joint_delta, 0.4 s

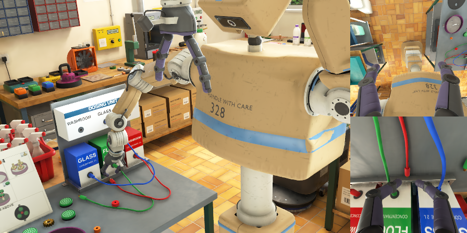R joints -25 76 -24 82 -36 -35 83, 126 -704 865, -5 -48 -88, 99 -11 0, 29, tips 0 -23 146, 0 23 147. L joints 165 -10 -147 69 -4 94 -60, 340 65 1463, 0 0 -100, 0 -100 0, 126, tips 0 75 146, 0 -74 147. Torso joints 670. Base. Camera 820 631 1660, -59 -73 -35, -76 65 -7

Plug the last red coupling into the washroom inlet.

R495494493500517496495500i500501500 L500499500500500500500500 B500500500
